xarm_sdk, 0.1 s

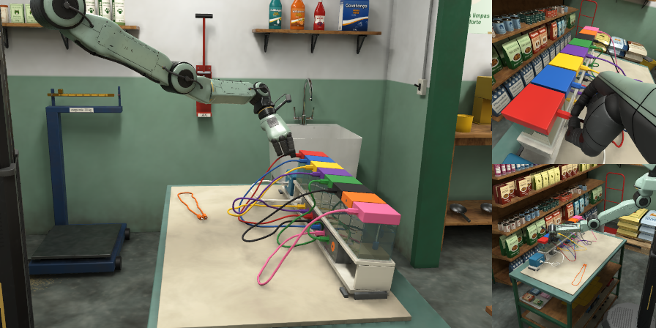R 820 62 205, 41 -4 -91, -26 -96 -7, 0, tips 22 46 129, 25 64 133, 9 54 76, -14 52 67. Base. Camera 31 -1440 595, 37 90 -24, 93 -37 2
arm.set_servo_cartesian([820.5, 61.5, 205.0, -175.9, -23.7, -16.5])
arm.set_gripper_position(0)
arm.move_thumb(21.7, 45.5, 129.2)
arm.move_index(24.6, 64.2, 132.5)
arm.move_middle(8.5, 54.3, 75.7)
arm.move_ring(-14.2, 51.6, 67.3)
base.move(0.0, 0.0, 0.0)

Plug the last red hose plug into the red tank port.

arm.set_servo_cartesian([822.8, 61.2, 201.5, -175.6, -23.9, -16.4])
arm.set_gripper_position(1)
arm.move_thumb(26.8, 74.1, 109.2)
arm.move_index(31.8, 35.6, 109.0)
arm.move_middle(8.5, 54.2, 75.4)
arm.move_ring(-14.3, 51.6, 67.4)
base.move(0.1, 0.0, 0.0)
